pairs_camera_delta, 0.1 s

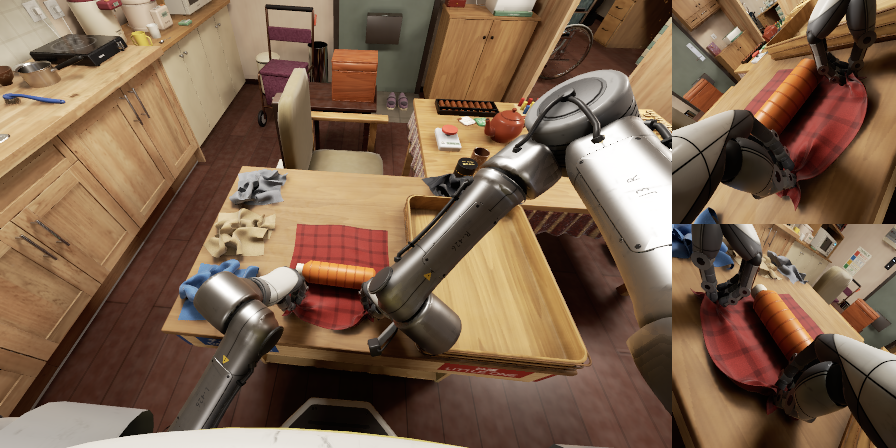R 87 206 641, 0 63 78, -38 -72 58, 0, tips 19 53 132, 24 67 134, 6 61 135, -11 61 132. L -104 190 651, 0 63 78, -55 65 -52, 0, tips 18 -47 135, 24 -64 133, 8 -55 137, -11 -57 132. Base. Camera 642, 0 -63 -77

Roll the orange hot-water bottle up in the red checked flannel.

R: position x=+1 y=+2 z=+2 rotation rx=-0.2 ry=+0.1 rz=+0.0 thumb thumb_x=+3 thumb_y=+29 thumb_z=-18 index index_x=-2 index_y=-15 index_z=-5 middle middle_x=+0 middle_y=-13 middle_z=-5 ring ring_x=+0 ring_y=+0 ring_z=+0 | L: position x=+1 y=+1 z=+3 rotation rx=-0.1 ry=+0.1 rz=+0.0 grip=+1 thumb thumb_x=+5 thumb_y=-38 thumb_z=-21 index index_x=-1 index_y=+11 index_z=-4 middle middle_x=-2 middle_y=+16 middle_z=-8 ring ring_x=+0 ring_y=+1 ring_z=+0 | base forward=+0 left=+0 turn_left=+0.0
